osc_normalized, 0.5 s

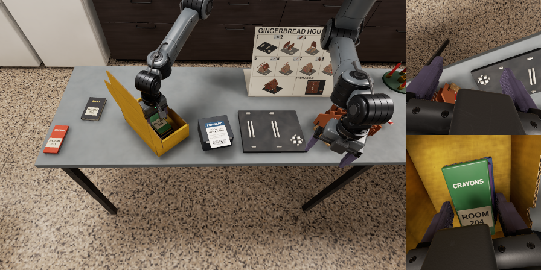R 369 -229 908, 0 0 -100, -96 29 0, 69. L 283 366 1072, 0 0 -100, 0 -100 0, 94. Base. Camera 775 211 1678, -48 -26 -83, -52 85 3

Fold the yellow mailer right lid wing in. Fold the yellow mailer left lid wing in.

[-0.011, 0.005, 0.185, 0.000, 0.000, 0.000, -0.47, 0.000, 0.000, 0.000, 0.000, 0.000, 0.000, -1.00, 0.000, 0.000, 0.000]
